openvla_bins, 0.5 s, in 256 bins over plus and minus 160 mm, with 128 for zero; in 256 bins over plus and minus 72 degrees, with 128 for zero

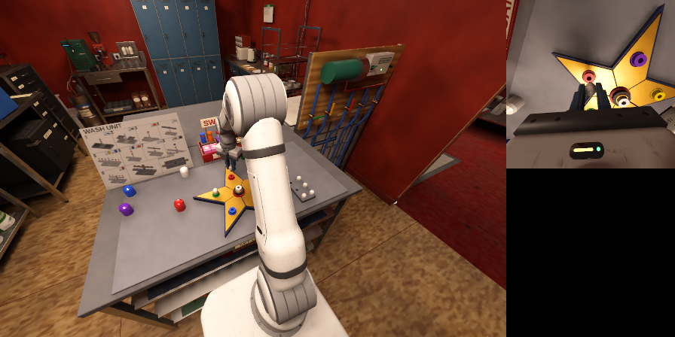R -106 -6 807, 0 73 68, 89 31 -33, 19. Base. Camera 1529, 0 -74 -68

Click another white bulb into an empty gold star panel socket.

126 134 133 128 128 128 22 128 128 128
